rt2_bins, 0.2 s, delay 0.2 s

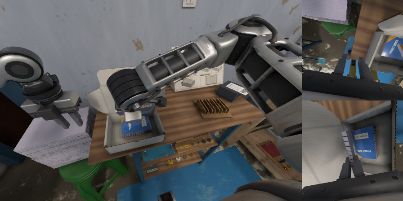R 401 -22 999, 55 -2 -84, -84 2 -55, 10. L 391 188 992, 0 0 -100, -2 -100 0, 33. Base. Head -15 42. Camera 121 -21 1287, 72 -19 -67, -26 -97 0

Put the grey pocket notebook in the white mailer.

0 126 128 109 128 103 128 255 128 128 128 128 128 128 179 128 128 128 128 128
